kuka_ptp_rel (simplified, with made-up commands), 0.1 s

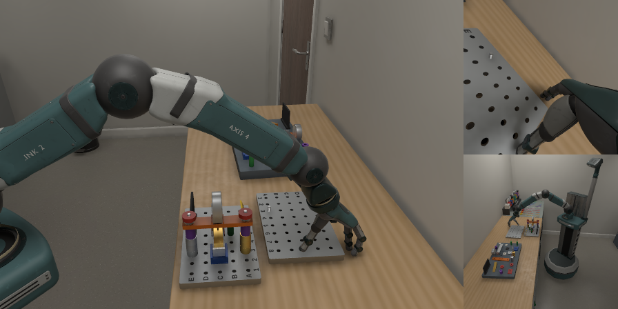R joints 45 52 73 28 0, 548 -464 28, -14 13 -98, 70 -69 -19, 96, tips 15 -12 123, 21 104 125, 4 108 125. Torso joints 620. Base. Camera -84 -661 596, 72 52 -46, 58 -81 -2

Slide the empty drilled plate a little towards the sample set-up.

PTP_REL {A1 0.00, A2 -0.35, A3 -0.15, A4 0.52, A5 0.00}
